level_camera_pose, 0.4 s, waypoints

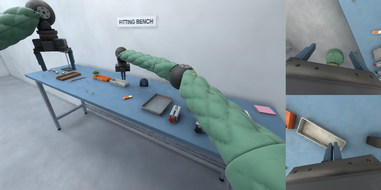R -157 351 938, -3 98 21, 99 0 13, 5. L -389 154 550, 0 100 0, 97 0 25, 110. Camera 420, 0 48 88, 100 0 0
R461588485497598521599500513005 L403539388500600500597500525110

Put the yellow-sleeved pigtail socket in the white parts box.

R462598484497598521598500517004
